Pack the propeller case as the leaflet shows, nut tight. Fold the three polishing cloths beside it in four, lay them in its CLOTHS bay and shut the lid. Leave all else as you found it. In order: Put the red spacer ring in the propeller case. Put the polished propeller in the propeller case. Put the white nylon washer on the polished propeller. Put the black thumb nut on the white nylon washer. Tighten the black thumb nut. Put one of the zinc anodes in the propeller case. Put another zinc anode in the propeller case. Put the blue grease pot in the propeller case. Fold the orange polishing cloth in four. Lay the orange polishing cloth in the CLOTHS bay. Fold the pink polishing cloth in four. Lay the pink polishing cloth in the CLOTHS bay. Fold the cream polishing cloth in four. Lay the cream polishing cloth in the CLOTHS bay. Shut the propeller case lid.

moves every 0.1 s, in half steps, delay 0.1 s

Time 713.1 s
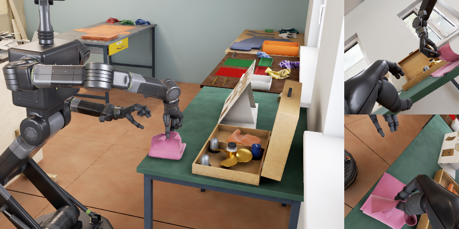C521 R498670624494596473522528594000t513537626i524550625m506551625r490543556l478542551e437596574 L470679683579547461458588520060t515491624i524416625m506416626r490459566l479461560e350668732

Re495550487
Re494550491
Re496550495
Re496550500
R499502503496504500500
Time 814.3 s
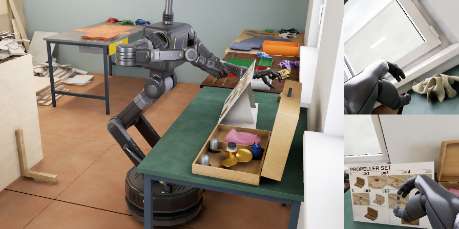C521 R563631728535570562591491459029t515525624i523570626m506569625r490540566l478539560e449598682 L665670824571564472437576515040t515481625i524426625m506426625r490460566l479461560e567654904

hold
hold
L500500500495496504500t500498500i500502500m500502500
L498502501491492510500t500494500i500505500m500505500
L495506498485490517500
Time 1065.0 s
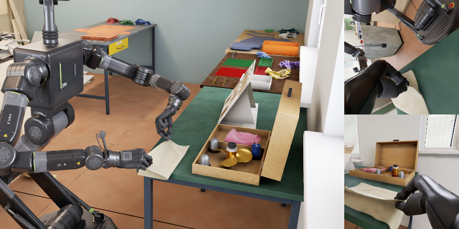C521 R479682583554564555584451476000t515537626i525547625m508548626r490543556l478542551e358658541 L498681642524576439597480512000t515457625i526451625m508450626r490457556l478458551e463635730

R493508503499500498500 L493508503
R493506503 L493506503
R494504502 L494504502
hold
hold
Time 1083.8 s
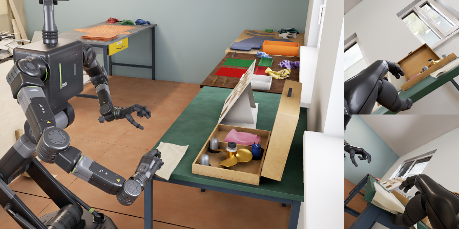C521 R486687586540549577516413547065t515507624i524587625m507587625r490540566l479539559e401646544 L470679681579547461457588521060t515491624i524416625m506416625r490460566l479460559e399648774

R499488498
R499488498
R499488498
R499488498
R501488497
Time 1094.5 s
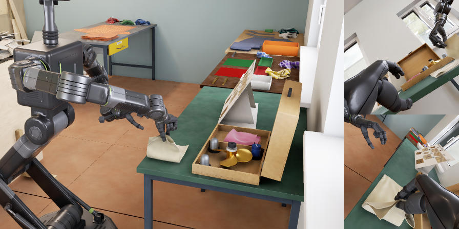C521 R495666610508599512532486594000t514539626i524550626m506551626r490543556l478542551e422595545 L470679681579547461457588521060t515491624i524416625m506416625r490460566l479460559e399649774

R504500511489500504500
R503500514491500504500
R503500514491500504500
R504500511491500504500
R504502511491500504500
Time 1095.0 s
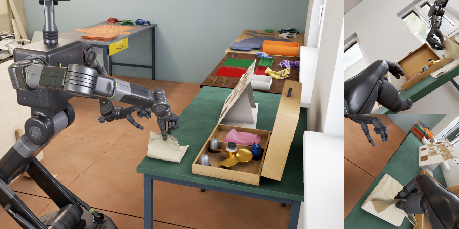C521 R496667612504600503532496595000t514539626i524550626m506551626r490543556l478542551e427591550 L470679681579547461457588521060t515491624i524416625m506416625r490460566l479460559e399649774

R503504512491500504500
R503502512491500504500
R504500511491500504500
R504500509491500504500
R502504510491500504500
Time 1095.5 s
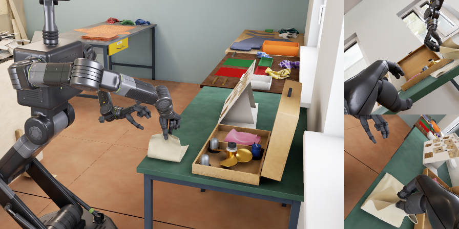C521 R497667615501600496532504595000t514539626i524550626m506551626r490543556l478542551e431588557 L470679681579547461457588521060t515491624i524416625m506416625r490460566l479460559e399649774

R504504511491500504500
R504502511491500504500
R504502511491500504500
R503502512491500504500
R503502512491500504500
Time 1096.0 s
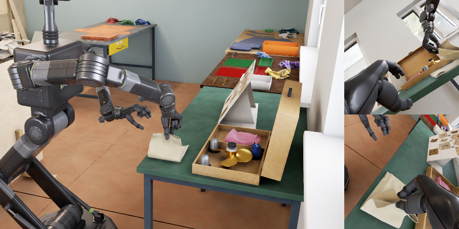C521 R498669618497599487532513594000t514539626i524550626m506551626r490543556l478542551e434586563 L470679681579547461457588521060t515491624i524416625m506416625r490460566l479460559e399649774

R502502510491500504500e511502523
R504504509491502504500e511506522
R503504512491502504500e511508522
R504504511491500504500
R504502511491500504500
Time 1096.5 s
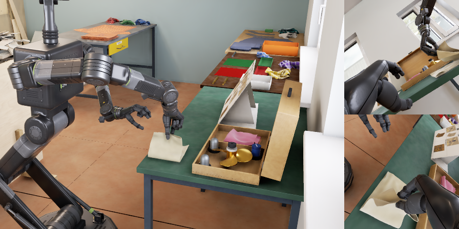C521 R499670621493597479532522592000t514539626i524550626m506551626r490543556l478542551e437586569 L470679681579547461457588521060t515491624i524416625m506416625r490460566l479460559e399648774

R503502512490502502500e513504527
R503502512488502503500e510506526
R503504512488504503500e508504527
R504504509488504503500e511508528
R504502511488504503500e508508527
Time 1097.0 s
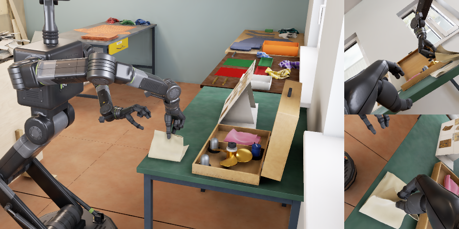C521 R500671624490595471532531589000t514539626i524550626m506551626r490543556l478542551e439588576 L470679681579547461457588521060t515491624i524416625m506416625r490460566l479460559e399649774

R503504512486504503500e509506533
R503504512486504501500e510504535
R503504512486506501500e510506535
R503504512486506501500e510510535
R503504512484506502500e508514536
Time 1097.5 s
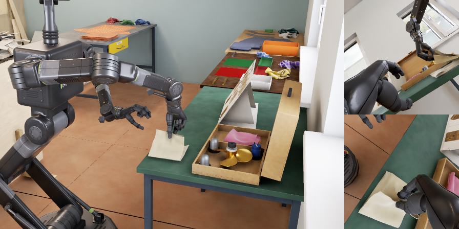C521 R501672627486590459536543583000t514539626i524550626m506551626r490543556l478542551e442589584 L470679681579547461457588520060t515491624i524416625m506416625r490460566l479460559e399649774

R504504511483506500500e508516536
R502506510485508500500e510516535
R502506510485508500500e505512535
R504506509485506500500e506518536
R502508510485506500500e507520538
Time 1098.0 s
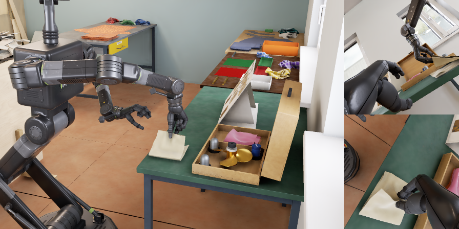C521 R502674629483584448540554574000t514539626i524550626m506551626r490543556l478542551e443593592 L470679681579547461457588521060t515491624i524416625m506416625r490460566l479460559e399649774

R502508510487506499500e505520535
R502508510487506499500e502520533
R503508507489506500500e502522533
R503508507491504499500e501520530
R502508506494502500500
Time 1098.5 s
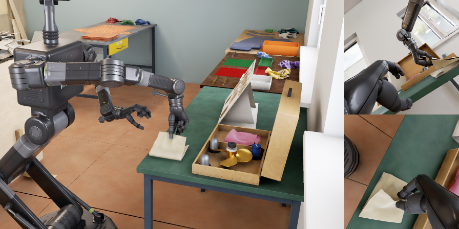C521 R502676631480578440543561566000t514539626i524550626m506551626r490543556l478542551e444598600 L470679681579547461457588521060t515491624i524416625m506416625r490460566l479460559e399649774

R501508508494502500500
R500508506
R500508506496502500500
R502508506
R500508506e499520513
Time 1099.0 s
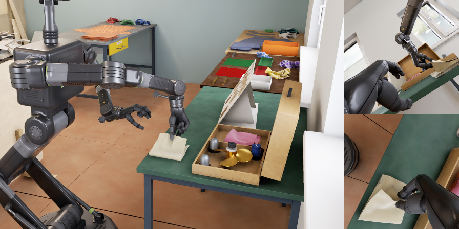C521 R503678633479575437545565561000t514539626i524550626m506551626r490543556l478542551e444601606 L470679681579547461457588521060t515491624i524416625m506416625r490460566l479460559e399649774

R500508504e501522508
R500508504500498500500
R502508506500498500500
R502508506
R500510506
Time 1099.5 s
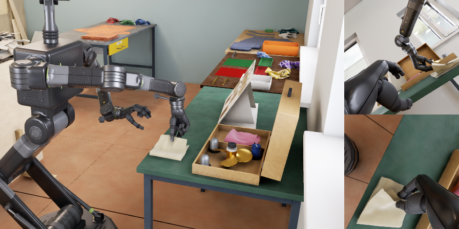C521 R504681635479574437544565562000t514539626i524550626m506551626r490543556l478542551e444606609 L470679681579547461457588521060t515491624i524416625m506416625r490460566l479460559e399649774

R501510504
R500510504501498502500
R500508504
R500508504
R501508504e495524519
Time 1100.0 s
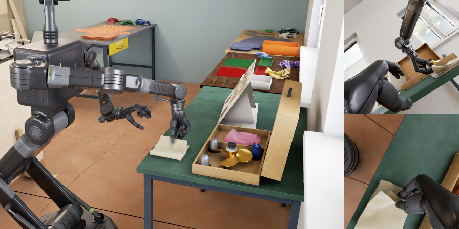C521 R504683637479574437543565562000t514539626i524550626m506551626r490543556l478542551e443609613 L470679681579547461457588521060t515491624i524416625m506416625r490460566l479460559e399649774

R499506503
R498502501
R499498498
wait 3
R497496499
R497492499
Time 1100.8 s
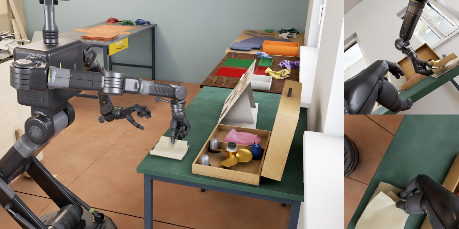C521 R505685637479574436543566562000t514539626i524550626m506551626r490543556l478542551e442612615 L470679681579547461457588520060t515491624i524416625m506416625r490460566l479460559e399649774

R497488499502500499500
R496486500
R493486498503500501500e503496481
R494486500503500501500e502500484
R497486497e501500487
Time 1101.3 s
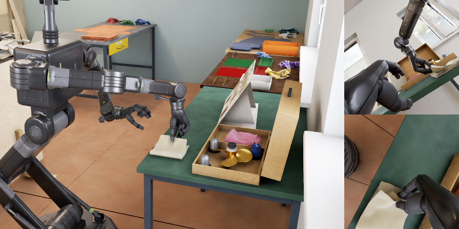C521 R504682638479575438543565563000t514539626i524550626m506551626r490543556l478542551e443610612 L470679681579547461457588521060t515491624i524416625m506416625r490460566l479460559e399649774

R497486499502500499500e500494489
R496486500e500494489
R494486500502500499500e500496485
R492488501502500499500e500498483
R492490501504500499500
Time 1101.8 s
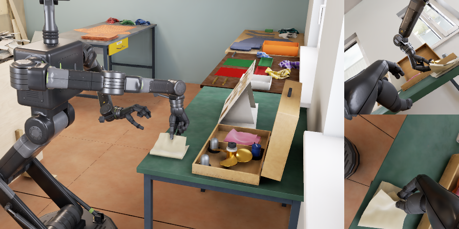C521 R503679638479576439543564564000t514539626i524550626m506551626r490543556l478542551e444609608 L470679681579547461457588521060t515491624i524416625m506416625r490460566l479460559e399649774

R490490502
R491490504
R491490504502502499500e500502489
R491492504504500499500e500508485
R491496504e499510487
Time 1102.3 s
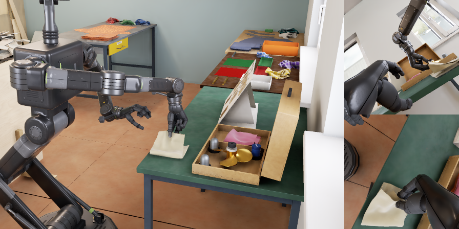C521 R501677639480578440544562565000t514539626i524550626m506551626r490543556l478542551e444608604 L470679681579547461457588520060t515491624i524416625m506416625r490460566l479460559e399649774

R493500503502500499500e500510494
R496506501e499512503
R499510503e496514506
R501510502e497514510
R501510502e497514510
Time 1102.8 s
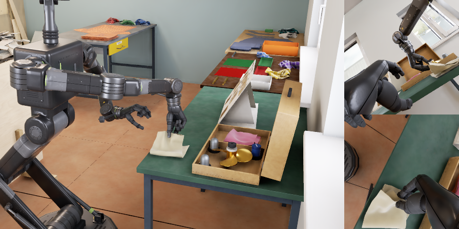C521 R500678640480579441544561566000t514539626i524550626m506551626r490543556l478542551e444611602 L470679681579547461457588521060t515491624i524416625m506416625r490460566l479460559e399649774

R506508498e495512510
R507508497e494512513
R507508497e494512513
R507506497
R507506497
